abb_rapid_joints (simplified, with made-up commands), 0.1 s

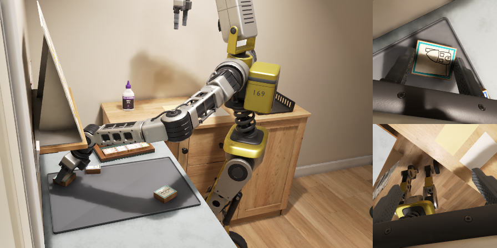R joints -24 140 54 84 -45 108 -144, 387 -253 451, 0 0 -100, 0 -100 0, 110. L joints 48 76 -62 73 -93 43 -6, 509 545 34, 53 0 -85, 0 -100 0, 61. Torso joints 452. Base. Camera -180 1444 756, 25 -87 -42, -95 -31 7
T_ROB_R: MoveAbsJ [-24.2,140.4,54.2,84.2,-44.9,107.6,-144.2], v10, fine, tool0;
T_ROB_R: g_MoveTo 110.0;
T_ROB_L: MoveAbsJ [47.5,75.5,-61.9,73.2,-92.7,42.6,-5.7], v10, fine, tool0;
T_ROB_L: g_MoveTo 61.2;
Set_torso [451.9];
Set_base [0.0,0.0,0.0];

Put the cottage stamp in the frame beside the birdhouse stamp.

T_ROB_L: MoveAbsJ [48.9,76.7,-61.1,75.0,-93.3,44.9,-4.7], v100, fine, tool0;
T_ROB_L: g_MoveTo 51.8;
